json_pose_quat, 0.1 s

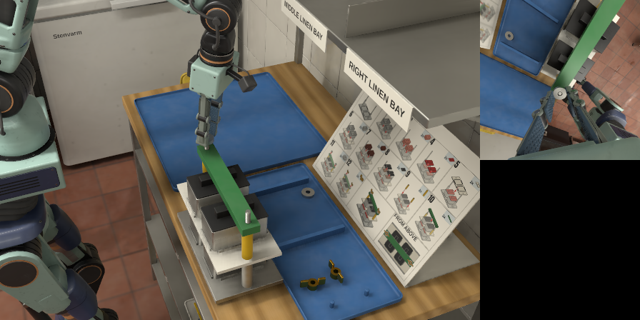R 403 -192 244, -10 10 -99, -71 -70 0, 29. Base. Camera 102 -1122 970, 29 72 -64, 93 -37 0
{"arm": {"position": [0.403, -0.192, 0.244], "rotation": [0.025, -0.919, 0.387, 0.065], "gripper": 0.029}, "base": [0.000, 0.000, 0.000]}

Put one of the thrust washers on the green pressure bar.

{"arm": {"position": [0.403, -0.192, 0.237], "gripper": 0.024}}
